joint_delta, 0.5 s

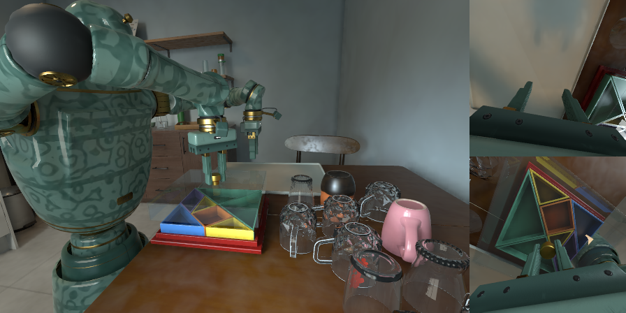R joints 121 9 -105 95 -103 92 -91, 488 10 119, 0 -1 -100, -56 -83 1, 27. L joints 107 61 -90 113 128 -111 99, 497 292 116, 0 0 -100, 20 -98 0, 60. Torso joints 186. Base. Camera 754 -465 310, -39 89 -25, 92 39 -5

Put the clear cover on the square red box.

R496494500496498497503473 L500500500501500500500500 B500500500
